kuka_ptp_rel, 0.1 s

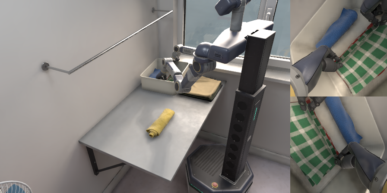R joints 8 54 -19 34 25 -69 -44, 651 -206 800, -16 -27 -95, 71 64 -30, 0, tips 15 39 126, 17 53 126, 6 45 63, -10 43 56, -22 41 51. L joints -16 42 -15 55 1 -73 35, 583 -12 803, -24 -10 -97, -97 -6 24, 0, tips 16 -41 125, 17 -54 126, 7 -45 63, -10 -43 56, -22 -42 51. Torso joints 601. Base. Camera -543 1229 1808, 62 -55 -56, -70 -71 -7

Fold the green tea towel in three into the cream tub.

R: PTP_REL {A1 -0.22, A2 0.44, A3 0.06, A4 -0.95, A5 0.10, A6 0.47, A7 -0.16}
R: GRIP(0.6)
L: PTP_REL {A1 0.13, A2 0.62, A3 0.19, A4 -1.16, A5 0.65, A6 0.32, A7 -0.98}
